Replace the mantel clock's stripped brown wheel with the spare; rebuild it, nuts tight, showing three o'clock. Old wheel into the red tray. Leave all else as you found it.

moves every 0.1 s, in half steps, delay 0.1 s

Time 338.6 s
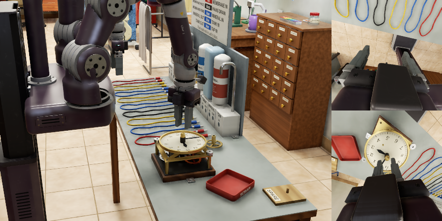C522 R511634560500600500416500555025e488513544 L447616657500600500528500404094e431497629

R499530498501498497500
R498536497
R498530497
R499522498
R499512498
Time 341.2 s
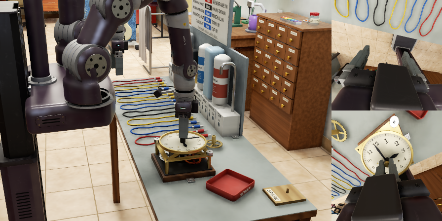C522 R512643560501600500498500400015e492520547 L447616657500600500528500404094e431497629

R494498494498384501500
R493498493498384501500
R495498492498382501500
R495498492498384501500
R495498492497386499500
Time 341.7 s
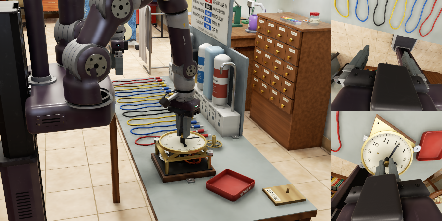C522 R512643561501600501587500450015e492520547 L447616657500600500528500404094e431497629

R496498491497384499500
R496498491497382499500
R498498489498384501500
R499498491498386501500
R499498491497386499500
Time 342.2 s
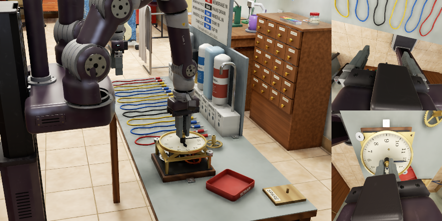C522 R511643561500600501587499550015e492520547 L447616657500600500528500404094e431497629

R501500490499382498500
R502500492499382498500
R502500492499384498500
R503500493499392498500
R503500493499430498500
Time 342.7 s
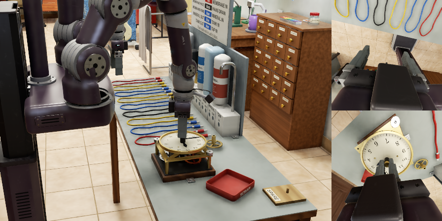C522 R511643560500600501499499600015e492520547 L447616657500600500528500404094e431497629

hold
R501500494500496500500
hold
hold
R501500494499502498514
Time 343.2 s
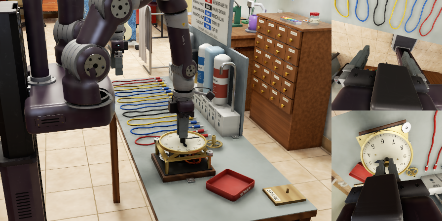C522 R511643560500600501478499597015e492520546 L447616657500600500528500404094e431497629

R502500496499502498507
hold
R501498497
R499498498500508500500
R497498499500548500500
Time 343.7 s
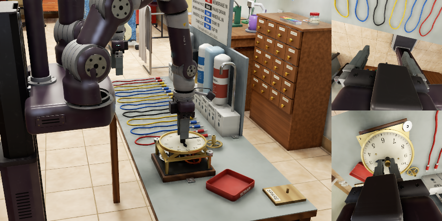C522 R511643560501600500479500598022e492520547 L447616657500600500528500404094e431497629

R497498499500590500500
R499498498500610500500
R499498498500614500500
R499498498500616500500
R499498498500618500500
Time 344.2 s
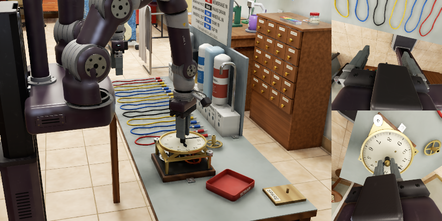C522 R511643560500600500550500587022e492520547 L447616657500600500528500404094e431497629

R499500498500616500500
R499500498500616500500
R499498498500616500500
R499498498500616500500
R497498499500618500500
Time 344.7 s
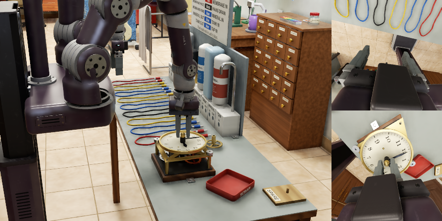C522 R511643560500600500599500488022e492520546 L447616657500600500528500404094e431497629

R497500499500616500500
R499498498500614500500
R499498498500616500500
R499498498502616499500
R499500498502616499500
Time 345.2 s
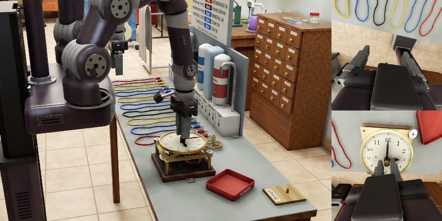C522 R511643560500600500538500408022e492520547 L447616657500600500528500404094e431497629

R498500497500616500500
R497498499500616500500
R497498499500616500500
R499498498500616500500
R499498498500616500500
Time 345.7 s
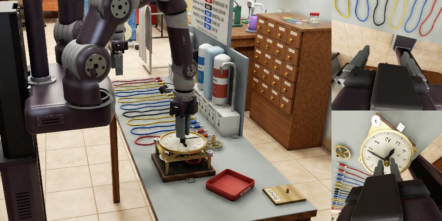C522 R511643560500600500439500421022e492520547 L447616657500600500528500404094e431497629

R499498498502618499500
R499500498502616499500
R499500498500616500500
R499498498500616500500
R499498498500610500478
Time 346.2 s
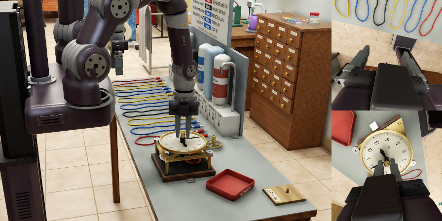C522 R511643560500600500401500515022e492520547 L447616657500600500528500404094e431497629

R499498498500570500500
R497498499500526500500
hold
R497498499499492498500
R497498499500452500500
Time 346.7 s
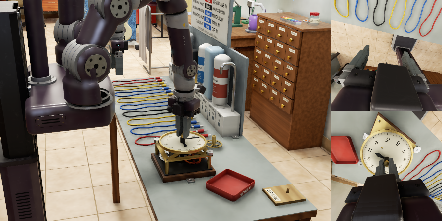C522 R511643560500600500416500554015e492520546 L447616657500600500528500404094e431497629

R497498499500410500500
R497498499500386500500
R497498499500384500500
R497498499500384500500
R497498499500382500500
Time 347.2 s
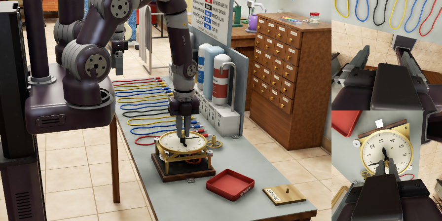C522 R511643560501600500404501473015e491520547 L447616657500600500528500404094e431497629

R497498499500382500500
R497498499500384500500
R497498499500382500500
R497498499500384500500
R497498499500384500500
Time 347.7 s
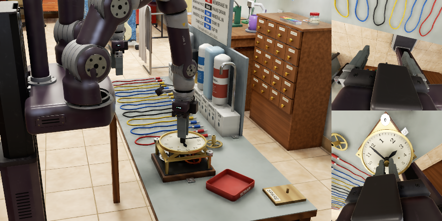C522 R511643560501600500478500403015e491520547 L447616657500600500528500404094e431497629

R497498499500384500500e508498505 Le499500498
R497498499498384501500
R497498499498384501500
R497500499500384500500
R497500499500384500500
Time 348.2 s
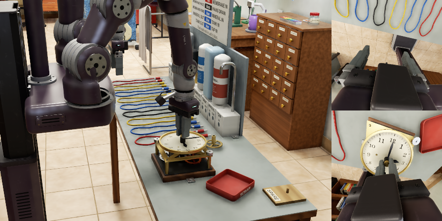C522 R511643560500600500574500432015e492520547 L447616657500600500528500404094e431498629

R497500499500384500500
R497500499500382500500
R497500499500382500500
R497500499500384500500
R497500499500384500500
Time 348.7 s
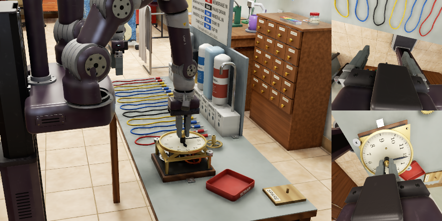C522 R511643560500600500595500531015e492520547 L447616657500600500528500404094e431498629

R497500499500384500500
R497500499500382500500
R497500499500384500500
R497500499500384500500
R497500499500392500500
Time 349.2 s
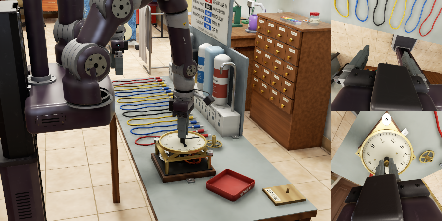C522 R511643560500600500520500598015e492520547 L447616657500600500528500404094e431498629

R497500499500430500500
R497500499500474500500
hold
hold
R497500499500500500515
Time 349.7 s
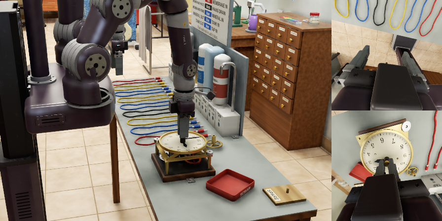C522 R511643560500600500478500598015e492520547 L447616657500600500528500404094e431498629

R497500499500500500507
hold
hold
R499498498500510500500
R499498498500548500500
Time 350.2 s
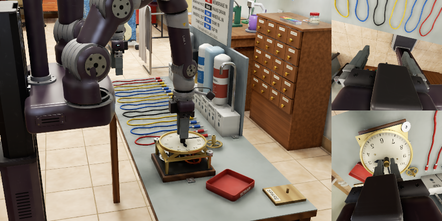C522 R511643561500600500478500598022e492520547 L447616657500600500528500404094e431498629

R499498498500590500500
R498498497500612500500
R498498497500616500500
R499500498500616500500
R499500498500616500500
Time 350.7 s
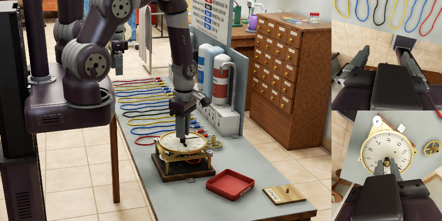C522 R511643561500600500559500581022e492520547 L447616657500600500528500404094e431498629

R499498498500616500500
R499498498500616500500
R499498498500616500500
R499498498500616500500
R499498498500616500500
